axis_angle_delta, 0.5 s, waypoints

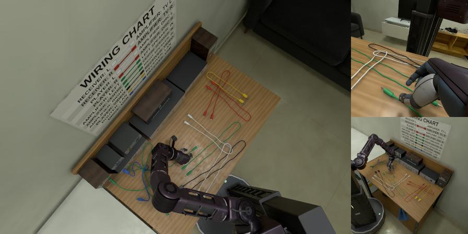R 146 -467 79, -46 -21 -87, -41 91 0, 10, tips 13 24 104, 13 55 105, 5 37 62, -8 34 56, -18 33 50. Base. Camera 242 -400 1240, -9 -23 -97, -92 39 0

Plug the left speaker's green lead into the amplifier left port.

position: -2.0 0.0 -2.2; rotation: 0.00 0.01 -1.00 10.3; thumb: 0.0 -0.1 0.0; index: 0.0 0.0 0.0; middle: 0.0 0.0 0.0; ring: 0.0 0.0 0.0; little: 0.1 0.0 0.0
base: 0.0 0.0 0.0
